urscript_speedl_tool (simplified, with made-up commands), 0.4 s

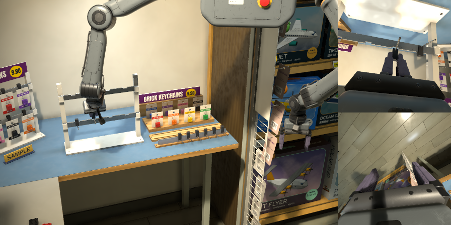R 524 892 1489, 0 100 0, -99 0 17, 94. L -366 815 1683, -22 69 69, -95 0 -31, 15. Base. Camera 992, -1 44 90, 100 1 0

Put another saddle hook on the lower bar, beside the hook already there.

right: speedl(in_tool([0.000, 0.000, 0.000, 0.00, 0.00, 0.00]), a=5)
right: rq_move(0)
left: speedl(in_tool([0.004, -0.002, 0.014, -0.01, -0.01, 0.00]), a=5)
left: rq_move(255)
set_base([0.000, 0.000, 0.000])
